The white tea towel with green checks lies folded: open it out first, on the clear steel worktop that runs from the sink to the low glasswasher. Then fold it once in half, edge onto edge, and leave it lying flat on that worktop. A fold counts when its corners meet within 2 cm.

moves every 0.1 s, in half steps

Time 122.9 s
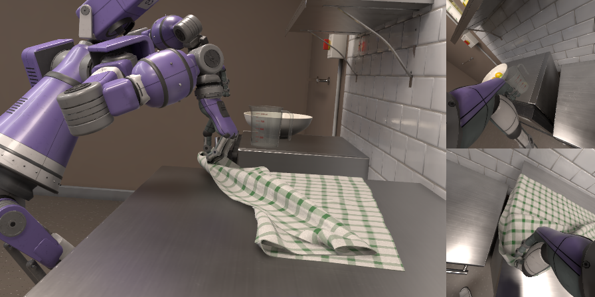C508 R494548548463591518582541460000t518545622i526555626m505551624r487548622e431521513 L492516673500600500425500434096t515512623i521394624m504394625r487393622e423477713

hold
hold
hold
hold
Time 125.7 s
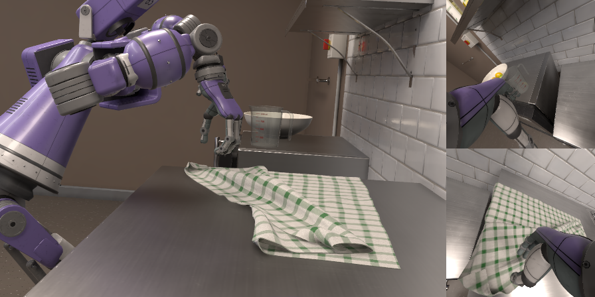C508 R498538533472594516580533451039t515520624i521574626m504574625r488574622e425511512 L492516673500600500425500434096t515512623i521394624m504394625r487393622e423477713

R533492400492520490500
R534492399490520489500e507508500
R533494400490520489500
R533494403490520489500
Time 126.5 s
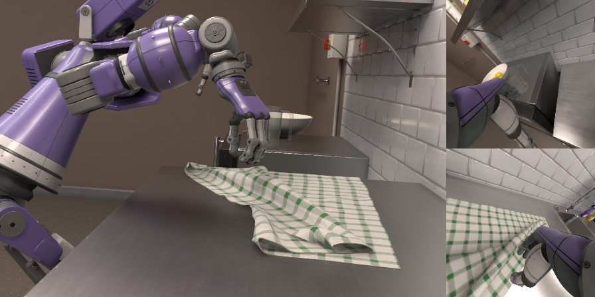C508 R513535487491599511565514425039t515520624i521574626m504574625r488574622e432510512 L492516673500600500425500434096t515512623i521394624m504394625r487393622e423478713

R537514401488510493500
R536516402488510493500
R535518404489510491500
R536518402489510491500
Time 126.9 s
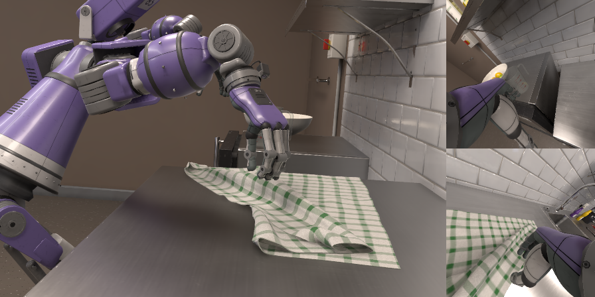C508 R520539466496600505560506420039t515520624i521574626m504574625r488574622e441510512 L492516673500600500425500434096t515512623i521394624m504394625r487393622e423478713

R538518404488508493500
R535516411490508494500
R530514420490508494500
R524512437491506495500
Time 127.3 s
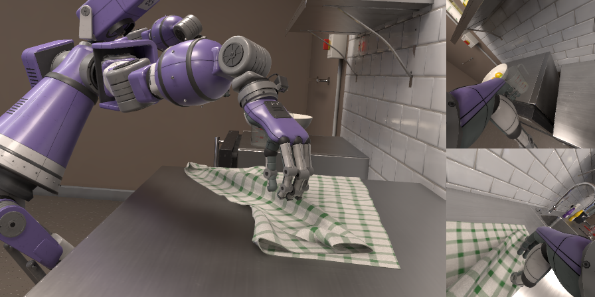C508 R527542446501600499555499416039t515520624i521574626m504574625r488574622e458507515 L492516673500600500425500434096t515512623i521394624m504394625r487393622e423478713

R514506469
hold
hold
R500500500
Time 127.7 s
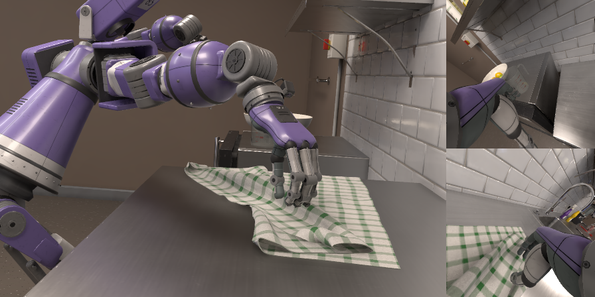C508 R529543442502600497554497416039t515520624i521574626m504574625r488574622e463505517 L492516673500600500425500434096t515512623i521394624m504394625r487393622e423478713

hold
hold
R501508498t500499500i500501500m500501500r500501500
R500526493
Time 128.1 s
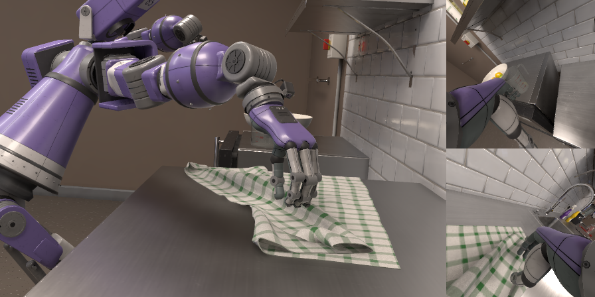C508 R529544442502600497554496416040t515520624i521574626m504574625r488574622e463506517 L492516673500600500425500434096t515512623i521394624m504394625r487393622e424478713

R500540488r500501500
R499544486
R499536490
R500518496
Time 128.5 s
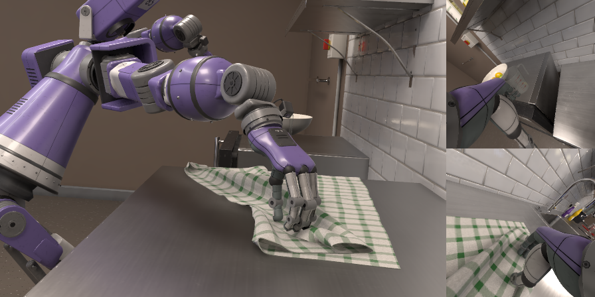C508 R529552440502600497554496416041t515519624i521575626m504575625r488575622e468508519 L492516673500600500425500434096t515512623i521394624m504394625r487393622e423478713

R501506498
hold
hold
R499504497t501499500
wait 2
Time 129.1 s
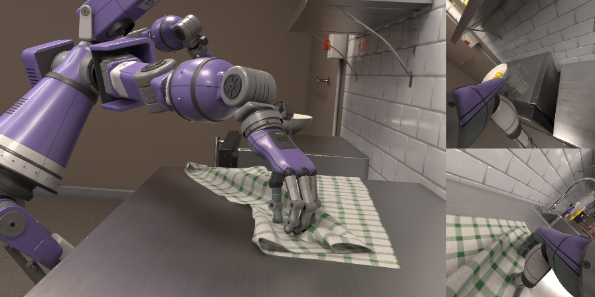C508 R529552440502600497554497416041t515519624i521575626m504575625r488575622e469507520 L492516673500600500425500434096t515512623i521394624m504394625r487393622e423478713

hold
Rt501504501i500493500m500495500r500495500
R499502497498502499500t500504500
Rt500509500i500490499m500491500r500491500
R501504498t500512500i500493500m500490500r500495500
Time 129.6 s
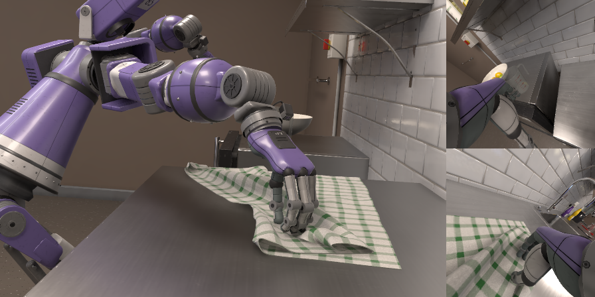C508 R529552440502600497553496415029t515523624i521566625m504568625r488568622e468508519 L492516673500600500425500434096t515512623i521394624m504394625r487393622e424478713

Ri500494500m500495500r500495500
Rt501504500i500496500m500495500r500495500
Rt501504499i500497499m500498500r500494500
Rt502515495i500491497m500494498r500491500
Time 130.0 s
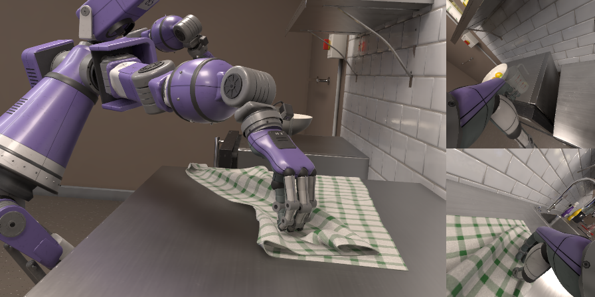C508 R529552440502600496553496415016t515531624i521561625m504562625r488562622e467508519 L492516673500600500425500434096t515512623i521394624m504394625r487393622e424478713

Rt503526491i499485495m500492497
Rt504530487i499483494m500491496
Ri499488495m500493497r500498500
R500500500t503517491i499486494m500495498r500497500
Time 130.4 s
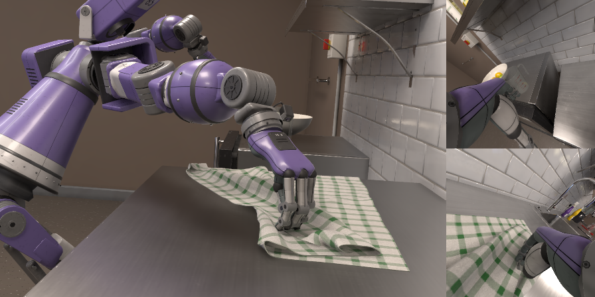C508 R529553439502600496553496415000t515548619i520555624m504553622r488556622e467508519 L492516673500600500425500434096t515512623i521394624m504394625r487393622e424478713

R500500500t500490505i501501501m500502503r500495500
Rt500492506i501500502m500501504r500494500
Rt500494505m500500503r500494500
Rt500501502i500497501m500497501r500495500
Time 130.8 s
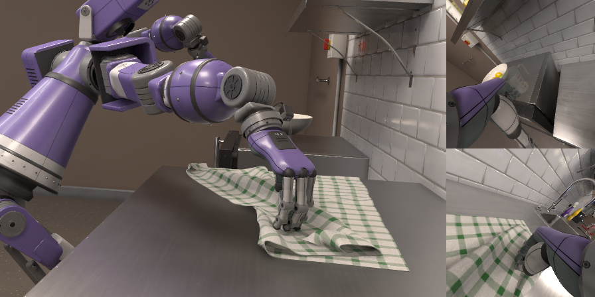C508 R529552439502600496553496415000t515542624i521555626m504553625r488549622e467508519 L492516673500600500425500434096t515512623i521394624m504394625r487393622e424478713

Rt500503501i500495500m500495500
Rt500504500i500494499m500494500
Rt500496500i500502500m500504500r500506498
Rt500487499i500509500m500509501r500512500
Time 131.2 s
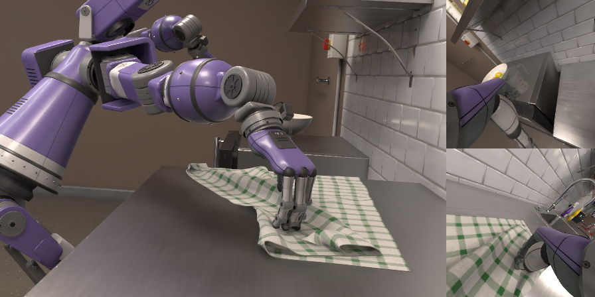C508 R529552440502600496553496415000t515543625i521554626m504552626r488549621e467508519 L492516673500600500425500434096t515512623i521394624m504394625r487393622e424478713

Rt501481498i500512500m500516500r499520500
Rt501472497i500515499m500522500r500521501
Rt501472497i500522498m501520498
Rt501479497i500522497m501521497r501511500
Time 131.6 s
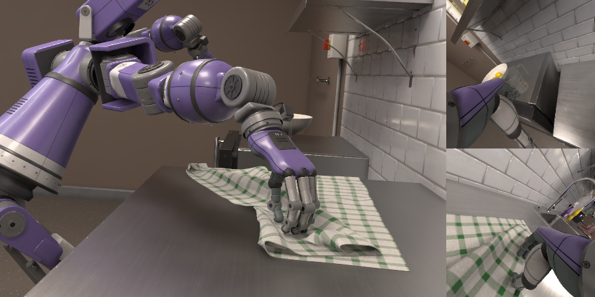C508 R529553439502600496553496415045t516515621i521574625m504575625r487572622e467508519 L492516673500600500425500434096t515512623i521394624m504394625r487393622e424478713

Rt500487499i500510500m501513498r500507500
Rt499496502i500500501m500502501
Rt499505504i500495502m499497502
Rt499509503
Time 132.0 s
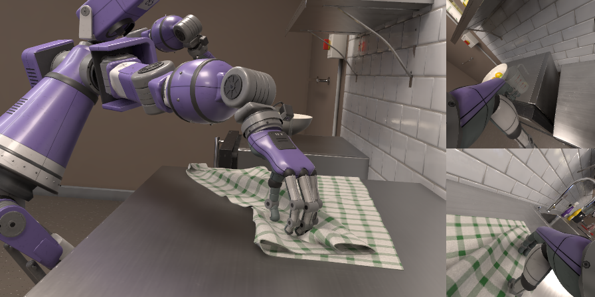C508 R529553440502600496553496415057t516509623i521579625m504581625r487578622e467508519 L492516673500600500425500434096t515512623i521394624m504394625r487393622e424478713

Rt499504502i500499500
Rt500512500i500492499m500496500r500496500
R499504497502498501500t501524496i500484497m500491498r500494500
R499504497503498502500t502532493i500480496m500488498r500494500
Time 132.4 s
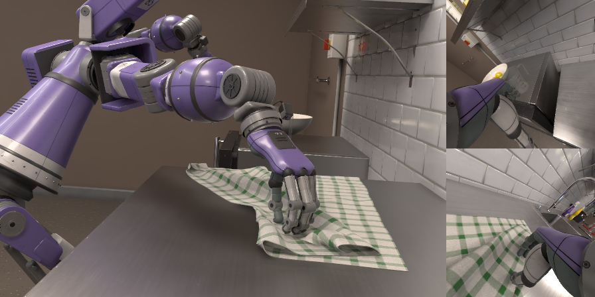C508 R529553440501600498554497416029t516526623i521567624m504574624r487573622e469507520 L492516673500600500425500434096t515512623i521394624m504394625r487393622e424478713

R503504499t499496501i500507501m500501501r500503500
Rt499483503
R497498498t499480503
Rt499486501i500507500m500505500
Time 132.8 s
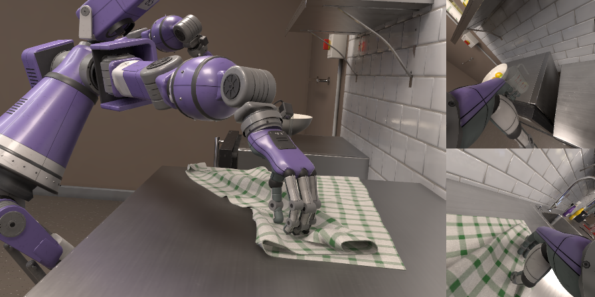C508 R528552439501600498554498416042t516519624i521577625m504576626r487577622e472506521 L492516673500600500425500434096t515512623i521394624m504394625r487393622e424478713

Rt499491500i500502500m500502500
R500502500
Ri500499500
R500502500t500497501m500499500
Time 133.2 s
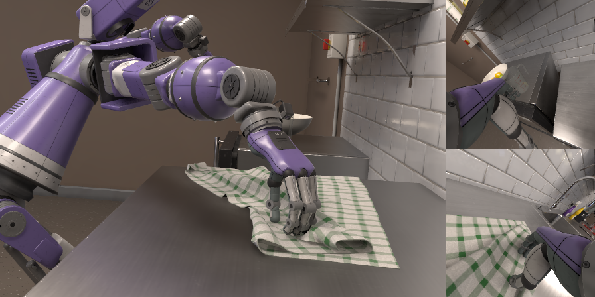C508 R528552440501600498554498416048t515514624i521578625m504578625r487577622e471506521 L492516673500600500425500434096t515512623i521394624m504394625r487393622e423478713

hold
Rt500498501
hold
Rt500499500
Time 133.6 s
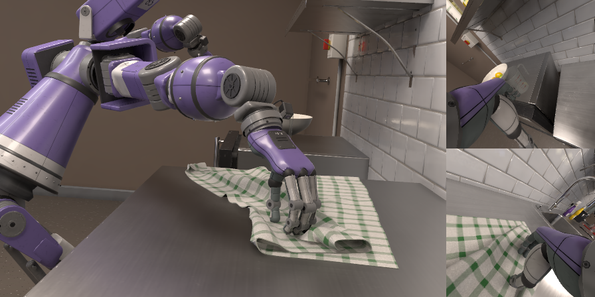C508 R528552440501600498554498416048t515514625i521577625m504577625r487577622e471506521 L492516673500600500425500434096t515512623i521394624m504394625r487393622e424478713

hold
Rt501499500
Rt501500500
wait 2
Rt501501500
hold
R501504498500502500500
hold
R501504498500500500500t501501500
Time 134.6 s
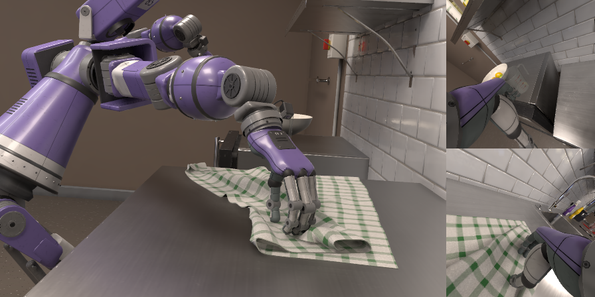C508 R528552440501600499553498415047t515515625i521577625m504577625r487577622e471506521 L492516673500600500425500434096t515512623i521394624m504394625r487393622e424478713

R501504498t501502500
R501504498500500500500
hold
hold
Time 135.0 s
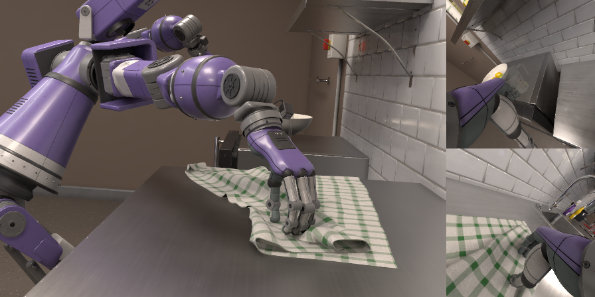C508 R528552440500600499553499415046t515516624i521577625m504577625r487577622e472505521 L492516673500600500425500434096t515512623i521394624m504394625r487393622e424478713

hold
R503504499m500501500
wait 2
R501504498m501500500
R500506500500500500500t501502499
hold
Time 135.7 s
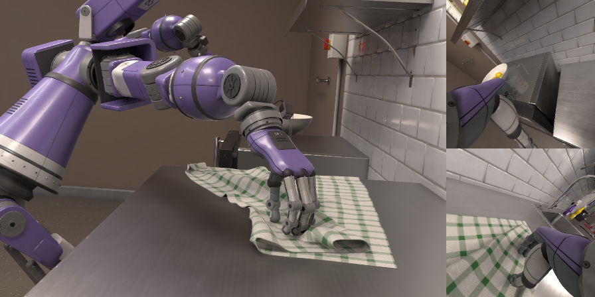C508 R528553440500600499553499416046t515517624i521577625m505578625r487577622e471506521 L492516673500600500425500434096t515512623i521394624m504394625r487393622e424478713

hold
Rt501501500e515492509
hold
R502506501503500499500t501501501m500500501
hold
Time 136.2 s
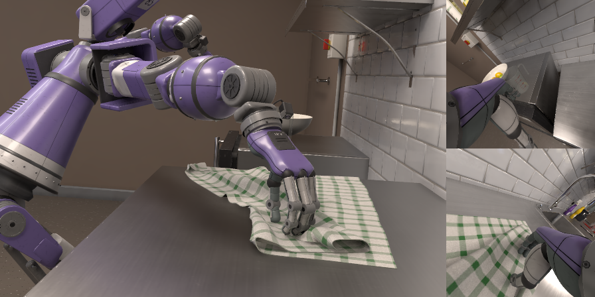C508 R528553440501600500553499416045t515518624i521577625m504578625r487577622e472506521 L492516673500600500425500434096t515512623i521394624m504394625r487393622e424478713

Rt501500501m499500501
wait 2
Rt502499500m500499500
R500506500
R500506500501502503500t502498500
hold
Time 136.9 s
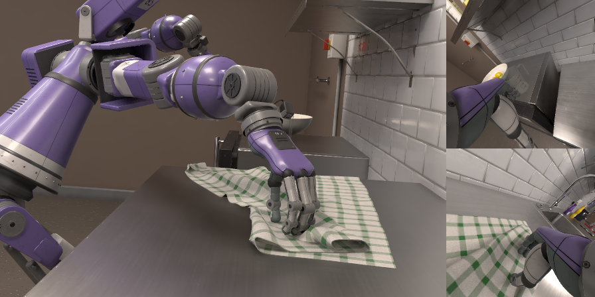C508 R528553440500600500553500415045t515518624i521577625m504577625r487577622e472505522 L492516673500600500425500434096t515512623i521394624m504394625r487393622e424478713

R502504501
R500504500i500499501
Rt501498501
hold
Rt500499500
Rt500499500
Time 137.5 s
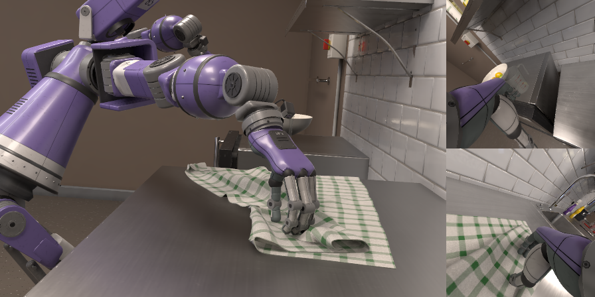C508 R528552440500600500553500415046t516516625i521577626m504577625r487577622e473505522 L492516673500600500425500434096t515512623i521394624m504394625r487393622e424478713

R500504500501500498500i501500499
hold
Rt499499500
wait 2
Rt499504500i499496500m500495500r500495500
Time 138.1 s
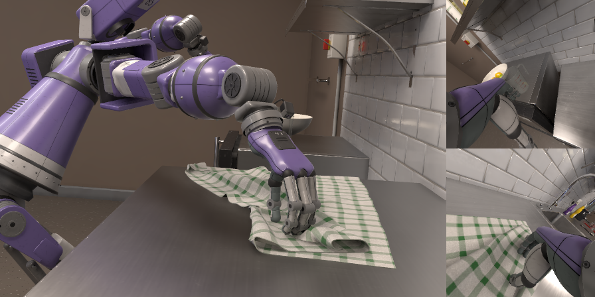C508 R528552440500600500553500415046t516516625i522577625m504577625r487577622e472505522 L492516673500600500425500434096t515512623i521394624m504394625r487393622e424478713

R500504500498498499500t499505500
Rt499509500i499492500m500491500r500491500
Rt500512500i500489500m500488500r500489500
Rt500512500i500489500m500495500r500494500
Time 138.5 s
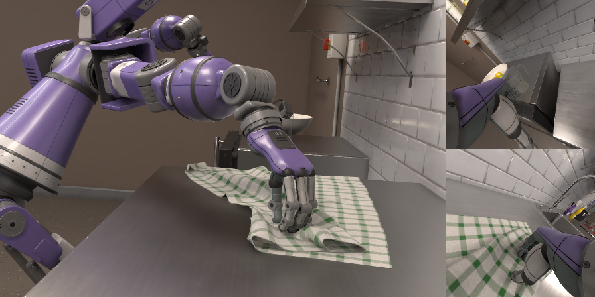C508 R528552441501600499554499416027t515524625i521567625m504566626r487566622e469507520 L492516673500600500425500434096t515512623i521394624m504394625r487393622e424478713

Rt500506500i500495500m500494500r500495500
R499504497t500503499m500499500r500497500
Rt501512497i500495499m500495499r500493500
Rt502523492i500488496m500493497
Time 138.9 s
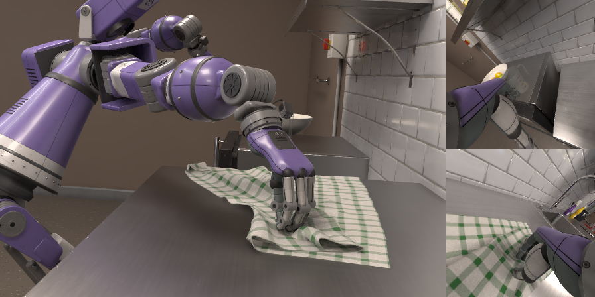C508 R528552441501600499554499416014t515533624i521562625m504562625r487560622e469507520 L492516673500600500425500434096t515512623i521394624m504394625r487393622e424478713

Rt503526490i500486495m501491497
Rt503524489i499486494m501492497r500498500
Ri499488495m500494498r500498500
R500502500t503519491i499487495
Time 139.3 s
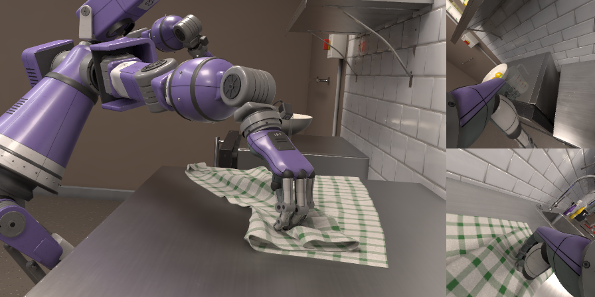C508 R528553440501600499554499416000t516544620i520557623m504556623r487557622e469507520 L492516673500600500425500434096t515512623i521394624m504394625r487393622e424478713

R500504500i500485495m500495498r500498500
R500504500t503519490m501494498r500498500
Rt503520490i499484494r500497500
Rt503521490m500493498
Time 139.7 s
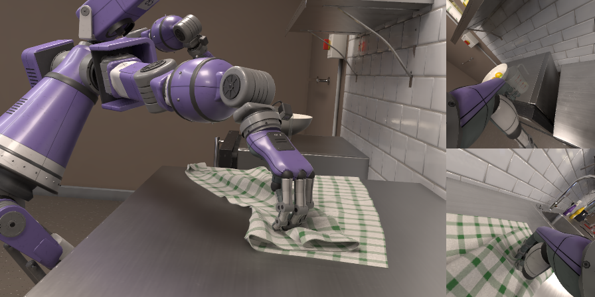C508 R528553440501600499554499416000t516544620i522556624m505555623r487554622e469508520 L492516673500600500425500434096t515512623i521394624m504394625r487393622e424478713

Ri498484494
Ri499483493r500499500
Rt503522489m501492497r500498500
Rt503523489i498482493
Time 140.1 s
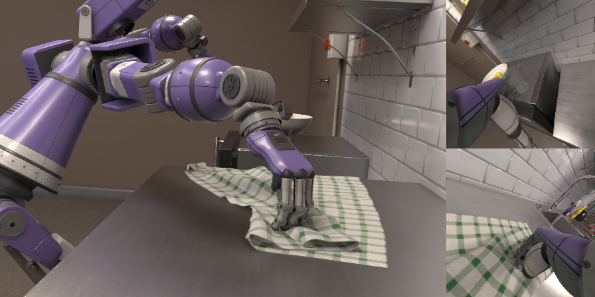C508 R528553440501600499554498416000t517544621i524555624m504553624r487552622e469507520 L492516673500600500425500434096t515512623i521394624m504394625r487393622e424478713

Rt502523488i496483493
Rm500493497r500499500
Rt502524488i497482492m500492497r500498500
hold
